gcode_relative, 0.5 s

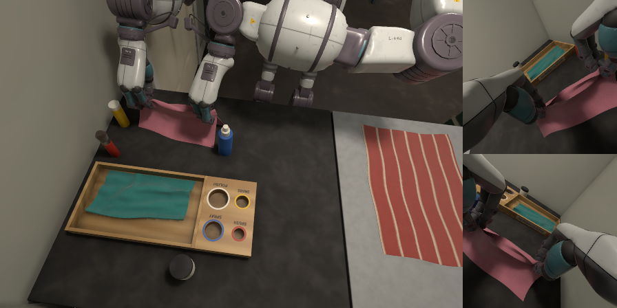R 556 -429 84, -1 1 -100, 100 1 -1, 0, tips 22 44 153, 30 63 154, 6 62 154. L 560 -249 87, 0 1 -100, -100 9 0, 0, tips 21 -46 154, 29 -65 155, 5 -61 155. Base. Camera 970 -109 625, -49 -7 -87, -21 98 4

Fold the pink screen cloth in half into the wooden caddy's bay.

T1 G91 G1 X3.9 Y-3.1 Z90.5 A0.0 B0.0 C-14.3 S0.0
T2 G91 G1 X3.1 Y-2.8 Z89.9 A-0.2 B0.1 C-14.6 S0.0
